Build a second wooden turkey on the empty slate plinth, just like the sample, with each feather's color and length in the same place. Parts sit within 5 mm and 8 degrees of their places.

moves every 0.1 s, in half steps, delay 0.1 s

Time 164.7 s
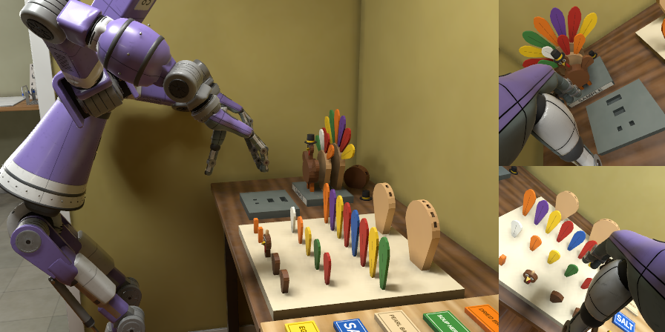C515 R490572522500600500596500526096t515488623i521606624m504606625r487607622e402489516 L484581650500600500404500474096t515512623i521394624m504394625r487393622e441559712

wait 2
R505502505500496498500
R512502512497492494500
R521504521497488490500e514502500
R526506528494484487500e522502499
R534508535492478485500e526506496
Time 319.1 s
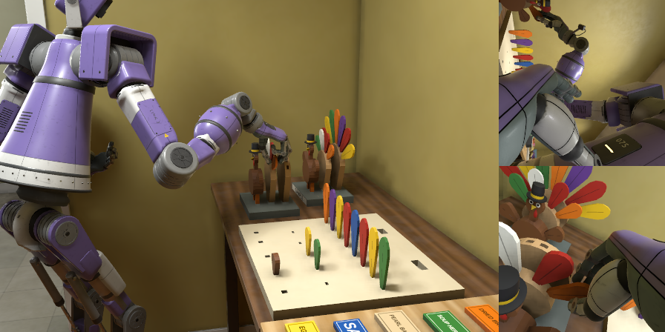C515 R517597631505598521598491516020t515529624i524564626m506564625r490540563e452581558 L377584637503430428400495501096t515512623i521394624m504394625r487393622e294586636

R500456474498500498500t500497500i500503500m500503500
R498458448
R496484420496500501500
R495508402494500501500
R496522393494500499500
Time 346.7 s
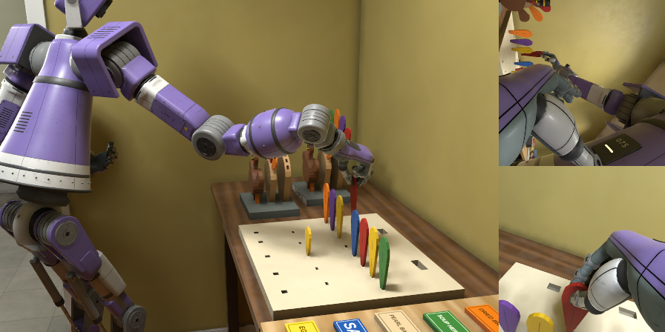C515 R564592562507595531599488512001t515538624i524555625m506553626r490540561e476567577 L377584636503431428400495501096t515512623i521394624m504394625r487393622e294586636

R501454605469500495500r500501497
R490462607471500494500
R482470608473500496500
R476474609475498496500t500512496m499493497r500501498
R472478607475498496500
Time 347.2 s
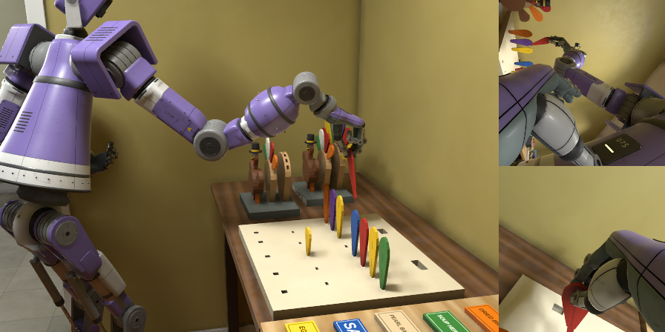C515 R565581588512599502598488516001t516538624i524555625m507553625r490541557e473573593 L377584637503430428400495501096t515512623i521394624m504394625r487393622e295586636

R467482604477500495500e480514556
R463484605479500497500
R461486603479500497500
R459488605479500497500
R456492602482500499500
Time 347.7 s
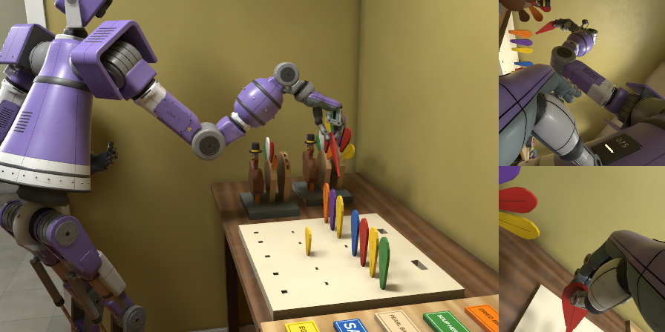C515 R556576616516597481597487519001t515538624i524555625m506553626r490542556e468576607 L377584637503430428400495501096t515512623i521394624m504394625r487393622e294586636

R456492602482498499500
R455492602481498497500
R454494600481500497500
R453496602481500497500
R454498600484500498500
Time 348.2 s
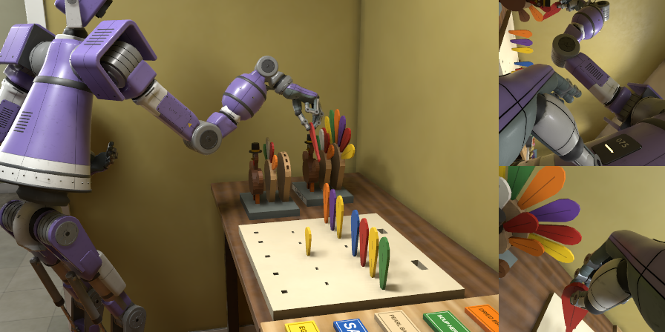C515 R544573642519592465597488521001t515538624i524555625m506553626r490542556e463575620 L377584637503430428400495501096t515512623i521394624m504394625r487393622e294586636

R454500600484500498500
R454502600484498498500
R452506600484498498500
R452510600486500498500
R452514598488500498500
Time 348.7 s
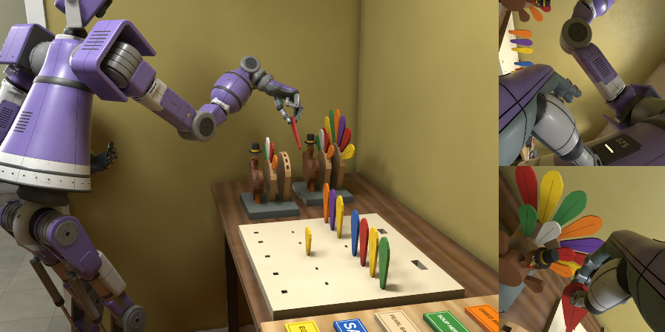C515 R532573669521584451597490523001t515538624i524555625m506553626r490542556e457569636 L377584637503430428400495501096t515512623i521394624m504394625r487393622e294586636

R454522596488500498500
R453532592490498498500e479456550
R457546577e491464532
R464560560e501474518
R483558525502500502500e506494501
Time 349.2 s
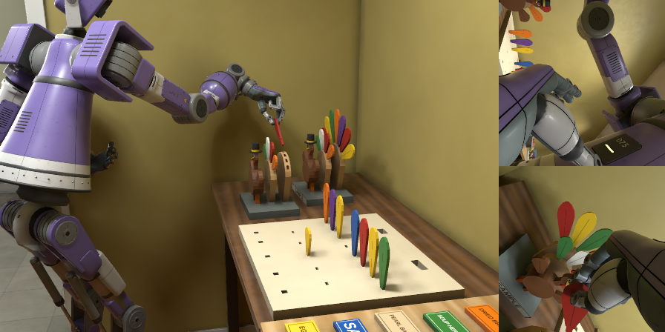C515 R520580693523578442596490524001t515538624i524555625m506553626r490542556e452558649 L377584637503430428400495501096t515512623i521394624m504394625r487393622e294585636

R496544499e504514489
R502524490
hold
R500500500
hold
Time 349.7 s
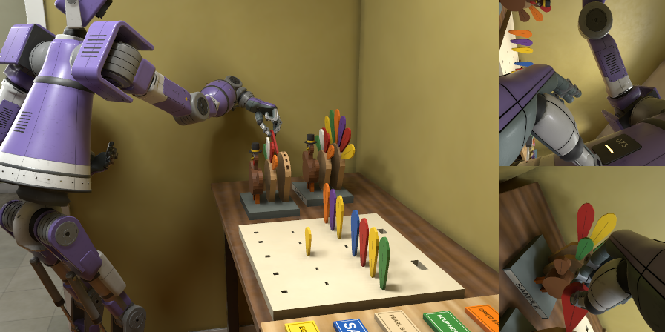C515 R518590695522579443597490524001t515538624i524555625m506553626r490542556e453559648 L377584636503431428400495501096t515512623i521394624m504394625r487393622e294586636

hold
R502500498
R501502496498498502500
R501504494497498505500
R501504494497498507500
R501502494497498505500
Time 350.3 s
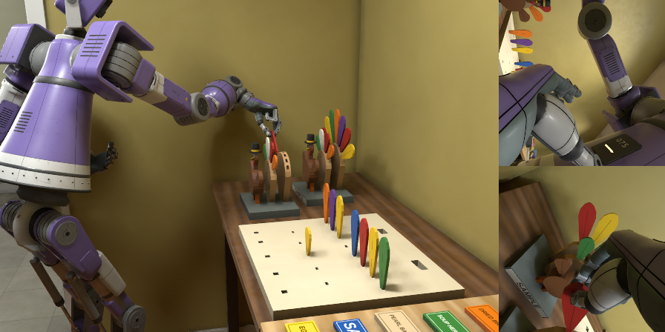C515 R518590695521579442596492525001t515538624i524555625m506553626r490542556e453560648 L377584637503430428400495501096t515512623i521394624m504394625r487393622e294586636

R501502492498498502500
R502506490
R502506490
hold
hold
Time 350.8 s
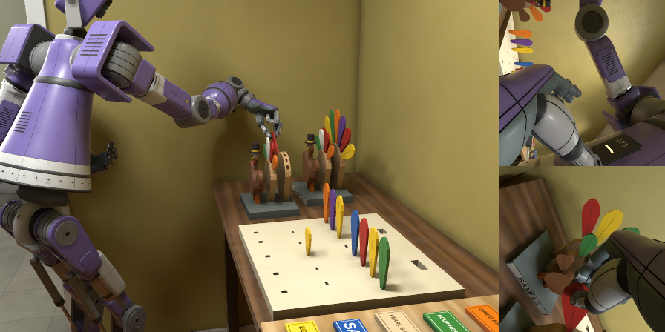C515 R518591693520579442596495527001t515538624i524555625m506553626r490542556e453562646 L377584637503431428400495501096t515512623i521394624m504394625r487393622e294586636

R500500500
hold
R500502498
R501506492t499511496i498493497r500501500
R504508483
R503510481
R503508481t500509497i499496498m500495497
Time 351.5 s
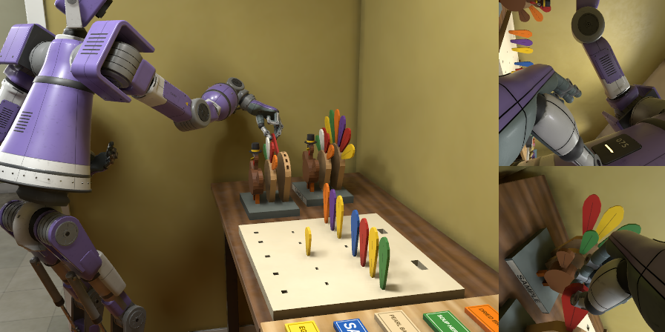C515 R519592690520579442596495527001t515537624i523554625m506553626r490543556e454564644 L377584637503430428400495501096t515512623i521394624m504394625r487393622e294586636

R502506490t500503499i500499499m500498499
Rt500499500i500501500m500501500
R500500502t500499500i500501500m500502500
Rt500498500i500502500m500502500
Rt500498500i500503500m500503500
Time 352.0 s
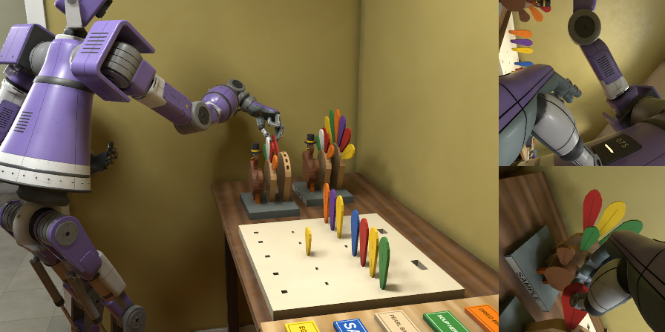C515 R519593688520579442596495527005t515535625i523556625m507555626r490543556e454566642 L377584637503430428400495501096t515512623i521394624m504394625r487393622e294586636

Rt500495500i500506500m500507500r500499502
Rt500495500i500506501m500508500r500499505
Ri501505501r500499505
Rr500499505
R498498500r500499505
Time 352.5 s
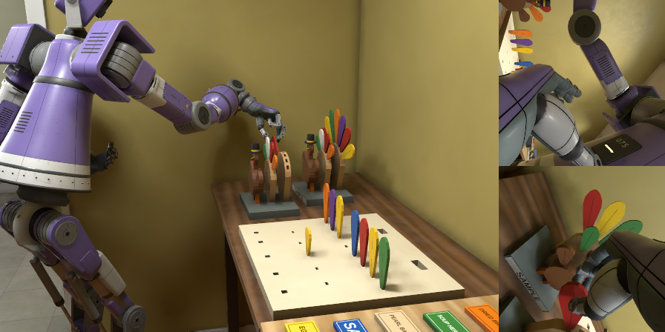C515 R519593688520579442596495527018t515530624i523563626m507563626r490542561e454566643 L377584637503430428400495501096t515512623i521394624m504394625r487393622e294586636

R497480507r500499504
R497462509r500499503
R503446491504500501500
R511448466509500503500
R524470430512500502500
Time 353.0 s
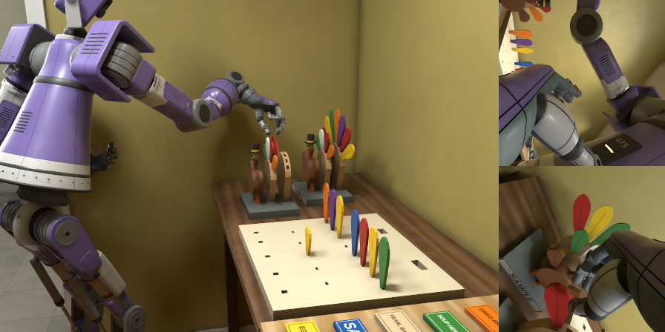C515 R519585688520580443596495527019t515530624i524563626m507564626r490540566e455564643 L377584637503430428400495501096t515512623i521394624m504394625r487393622e294586636

R532498402514502502500
R536512389514502502500
R536512387516502502500
R534510390516502502500
R534510390516502502500
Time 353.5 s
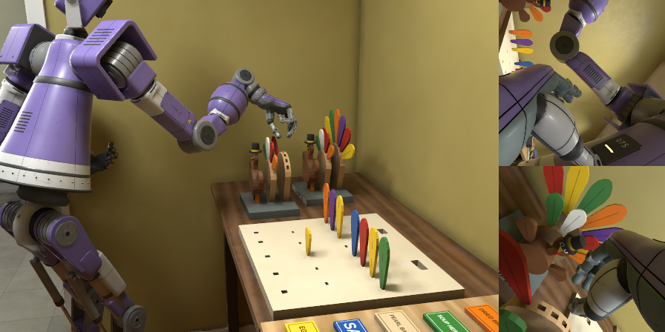C515 R527585662518588456597493525019t515530624i524563626m507564626r490540566e459577624 L377584637503431428400495501096t515512623i521394624m504394625r487393622e294586636

R536512389514502502500e507526410
R536512389514502502500
R536512387516502502500
R534512390516502502500
R536512387516502502500
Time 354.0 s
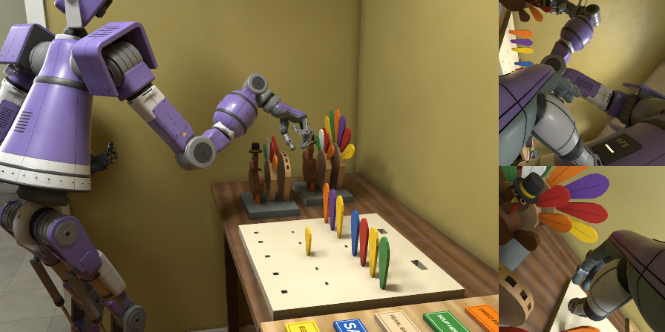C515 R536588633516594469597490523019t515530624i524563626m507564626r490540566e460584601 L377584637503431428400495501096t515512623i521394624m504394625r487393622e294586636

R536512387516502502500
R534512390516502502500
R534512390516502502500
R536512389516502502500
R536512389516502502500
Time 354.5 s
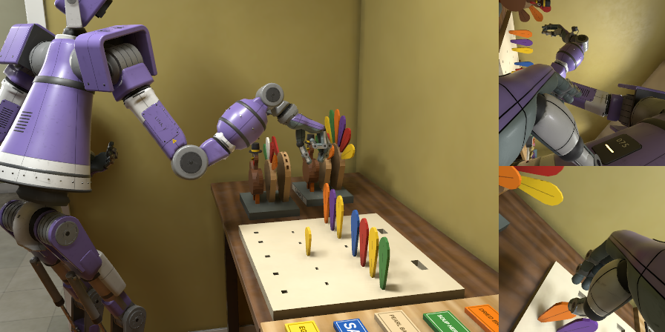C515 R545591604514598484597489520019t515530624i524563626m507564626r490540566e457585583 L377584637503431428400495501096t515512623i521394624m504394625r487393622e294586636

R534512390516502502500
R534512392516500502500
R533516394514500502500
R529520407514502502500
R519528437510502501500
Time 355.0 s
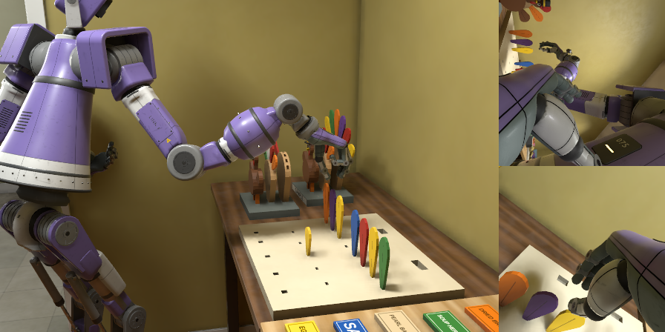C515 R554595576512599499598488517019t515530624i524563626m507564626r490540566e458582570 L377584637503431428400495501096t515512623i521394624m504394625r487393622e294586636

R511532466
R504524487
hold
hold
hold
R498516502
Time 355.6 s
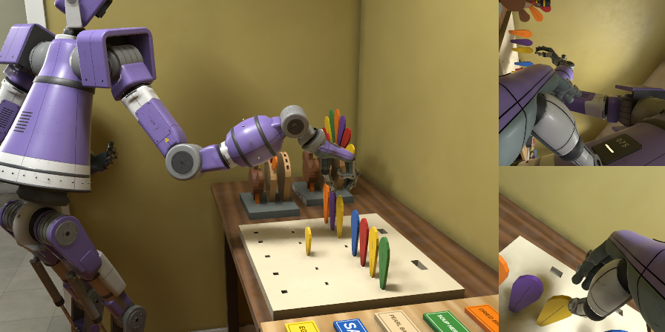C515 R556600569512599502598487516019t515530624i524563626m507564626r490540566e458581568 L377584637503431428400495501096t515512623i521394624m504394625r487393622e294586636

R500532502
R500542500
R500544500t500503500i500496500m500496500
R500542500t500506500i500493500m500494500
R500536500m500494500
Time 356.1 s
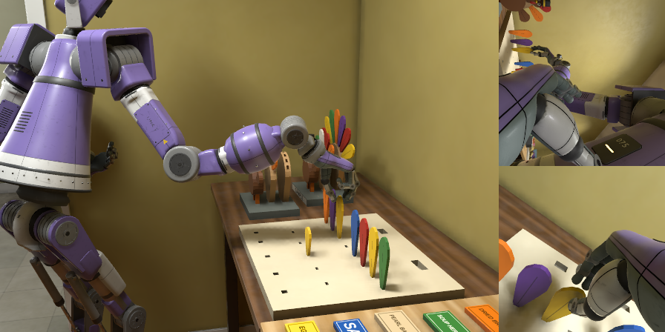C515 R556608569512599502598488516018t515530625i524563626m507563626r490540566e456583569 L377584637503431428400495501096t515512623i521394624m504394625r487393622e294586636

R500520500t500505500i500493500m500494500
Rt500505500i500493500m500494500
R500500500t500505500i500494499m500494499
Rt500503499i499497499m499498499
Rt501508497i498496498m499497498r500500499
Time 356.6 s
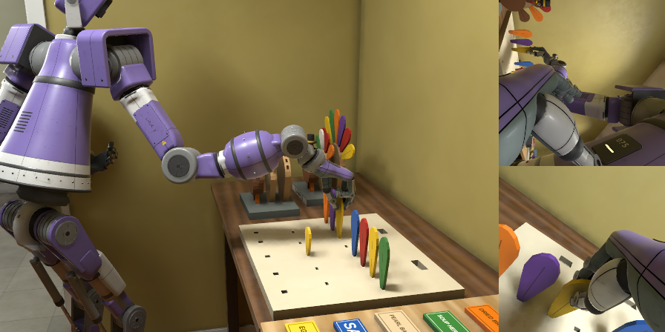C515 R556613569512599502598488516003t515536625i525553627m507554626r490540566e455583569 L377584637503431428400495501096t515512623i521394624m504394625r487393622e294586636

Rt502513495i498494497m499495497r500500497
R500496500t502514495i498493497
R500480500t502514495i498492497m500494497r500500497
R502460500r500500497
R509440503496500501500e522486501
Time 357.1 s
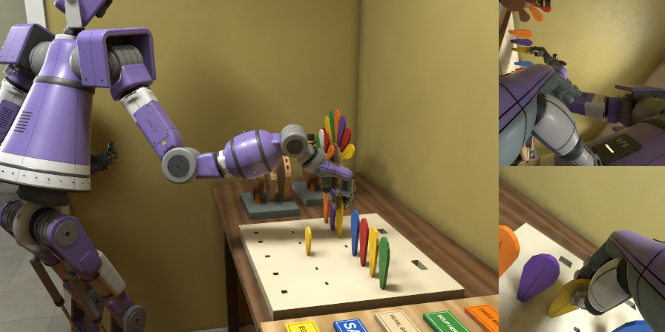C515 R556611569512599502598488516001t515537624i524553626m506554625r490540563e455583569 L377584637503430428400495501096t515512623i521394624m504394625r487393622e294586636

R518430513490500499500r500501497
R528426540479500497500
R528432569471500496500t501513496r500501497
R518440592471500494500
R503450603477500495500
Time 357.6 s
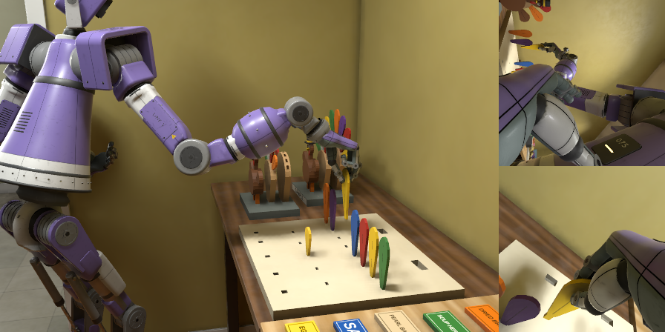C515 R561594577514598488598488518001t515537624i524553626m507554625r490541558e464578571 L377584636503431428400495501096t515512623i521394624m504394625r487393622e294586636

R490460609481498497500r500501498
R482466610485498496500
R476474611488500498500
R474476609490500499500
R472476609490500499500
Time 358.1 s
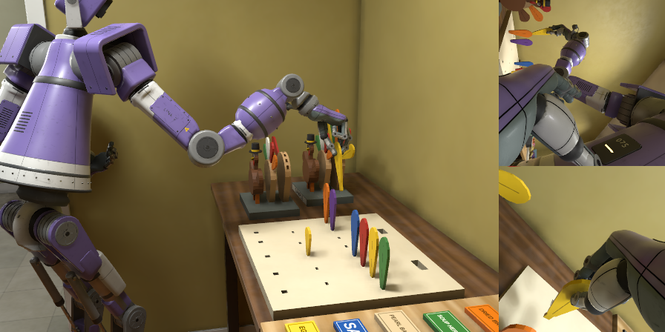C515 R559583604517594471597488520001t515537624i524553626m507554625r490542556e469576583 L377584637503430428400495501096t515512623i521394624m504394625r487393622e294586636

R470480608492500499500
R468482610492500499500
R465484606492498499500
R463484607491498497500
R461484607490500498500
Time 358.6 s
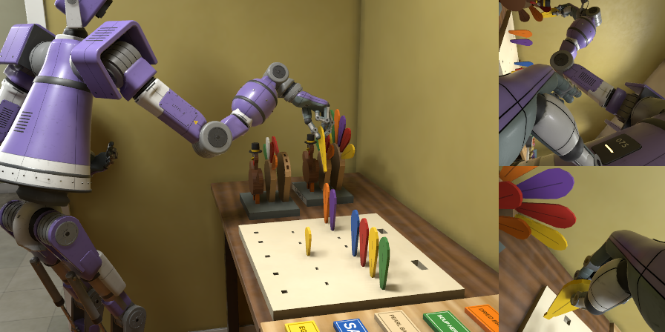C515 R551578633518591463597489521001t515537624i524553626m507554625r490542556e472573601 L377584637503430428400495501096t515512623i521394624m504394625r487393622e294586636

R459486603490500499500
R453488606488500498500
R451490602486500498500
R446490601486500498500
R441492596483500496500
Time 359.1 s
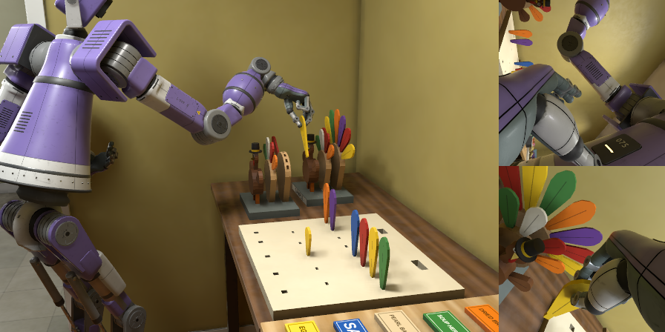C515 R539574660520586453597490522001t515537624i524553626m507554625r490542556e469568622 L377584637503430428400495501096t515512623i521394624m504394625r487393622e294586636

R433498593481500497500
R427502582479500497500
R429508565479500497500
R454522533486500498500
R481534505
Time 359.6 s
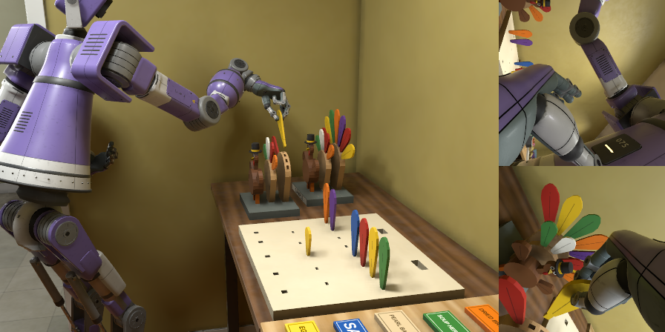C515 R522573682522576439597491524001t515537624i524553626m507554625r490542556e460562640 L377584637503430428400495501096t515512623i521394624m504394625r487393622e294586636

R497526494498500500500
R501510496
R500500500t502514495i499493498r500501500
hold
hold
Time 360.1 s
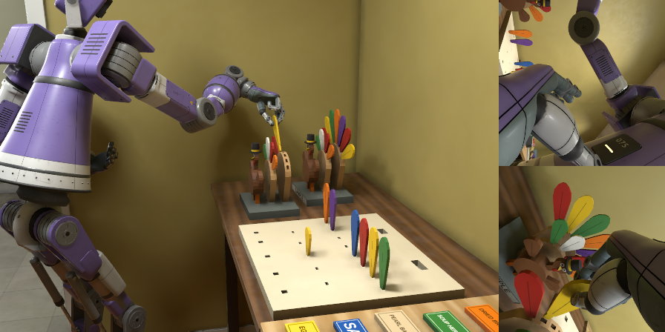C515 R520578683523574436597491524001t515537624i524553626m507554625r490543556e459563640 L377584637503431428400495501096t515512623i521394624m504394625r487393622e294586636

R502502498500502498500
R501506496498506498500
R501508494498506498500
R501508494500506498500
R503510491500504498500
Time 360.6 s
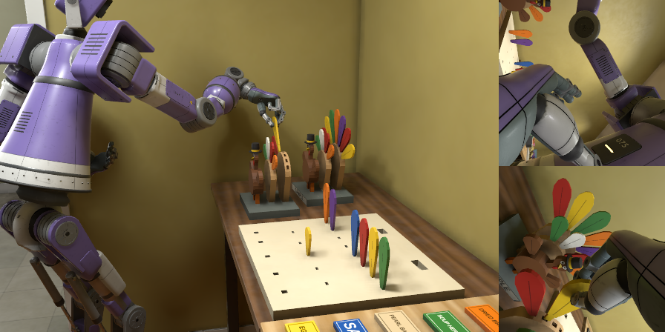C515 R520579682522573435597490521001t515537624i524553626m507554625r490543556e458563641 L377584637503430428400495501096t515512623i521394624m504394625r487393622e294586636

R503510491
R501506494
hold
hold
hold
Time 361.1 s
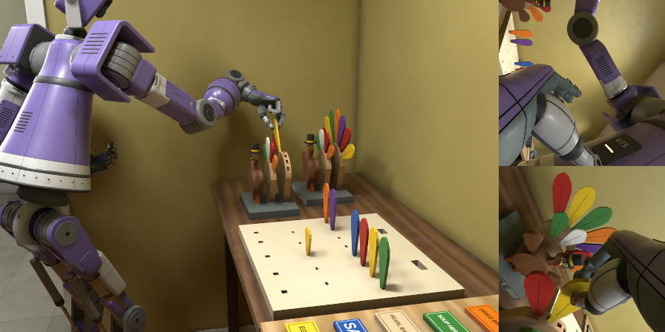C515 R520580681521573435597489520001t515537624i524553626m507554625r490543556e458564640 L377584637503430428400495501096t515512623i521394624m504394625r487393622e294586636

R499494506
R498486512
hold
Rt502512496
R500500500
hold
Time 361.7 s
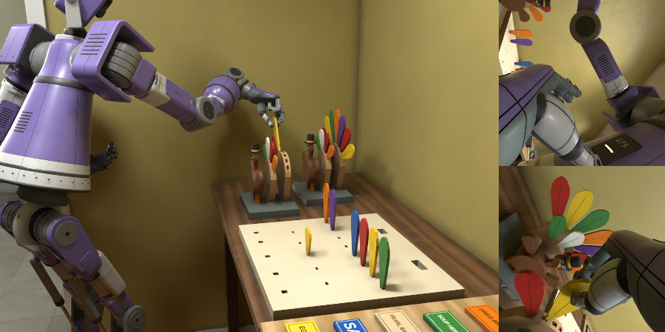C515 R520579682521573435597489520001t515537624i524553626m507554625r490543556e458563641 L377584637503430428400495501096t515512623i521394624m504394625r487393622e294586636

hold
hold
R500500498502500500500
R501502496506498499500
R501504496
R501504494504500497500
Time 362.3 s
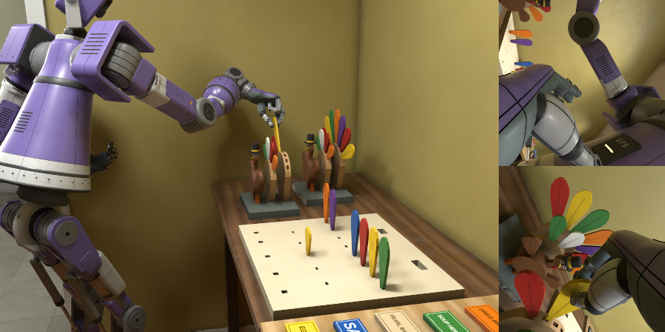C515 R520579682522574437597489520001t515537624i524553626m507554625r490543556e458564641 L377584637503430428400495501096t515512623i521394624m504394625r487393622e294586636

R501506494
R501508492502500500500
R501506494
hold
hold
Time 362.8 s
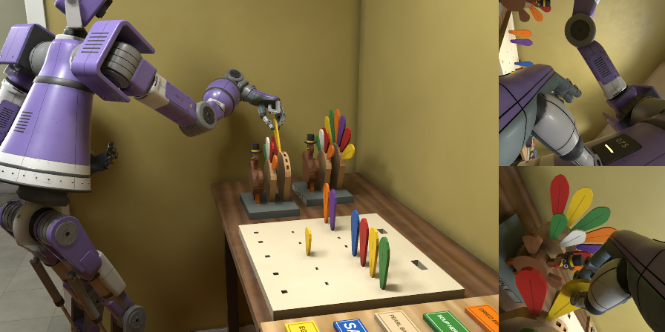C515 R520581680522575438597487520001t515537624i524553626m507554625r490543556e458566638 L377584637503431428400495501096t515512623i521394624m504394625r487393622e294586636

hold
R501506494
R502514488
R504516485
R502514488t501509497i498495498m499496498
Rt500503499i499498499m500499499
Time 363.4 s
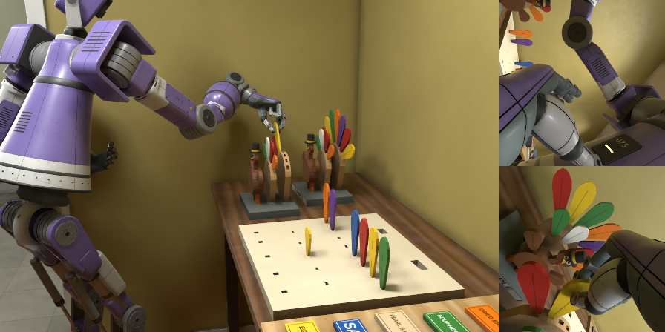C515 R521583678522575438597487520001t515537624i524553626m507554625r490543556e458568636 L377584637503431428400495501096t515512623i521394624m504394625r487393622e294586636

Rt500499500i500501500m500501500
Rt500499500i500501500m500501500
Rt500498500i500502500m500502500
Rt500498500i500503500m500502500
Rt500495500i500507500m500506500r500499502
